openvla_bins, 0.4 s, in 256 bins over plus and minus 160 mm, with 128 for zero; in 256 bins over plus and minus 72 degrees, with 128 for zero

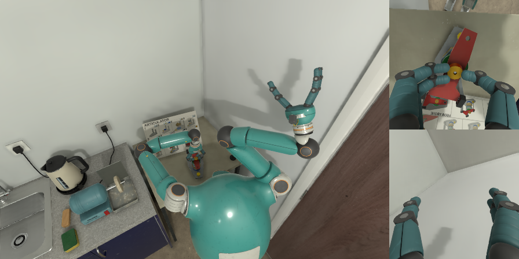R 317 -161 639, -26 -96 -12, 65 -8 -76, 126, tips 0 -75 146, 12 74 147, -12 74 147. L 10 194 1311, 5 70 72, -88 37 -30, 19, tips 0 21 129, 12 -15 131, -12 -14 130. Base. Camera 2045, -5 -69 -72

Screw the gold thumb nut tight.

128 128 128 128 128 128 255 128 128 128 128 128 128 128 128 128 128 126 126 127 107 106 40 128 141 135 128 115 135 128 117 133 128 128 128
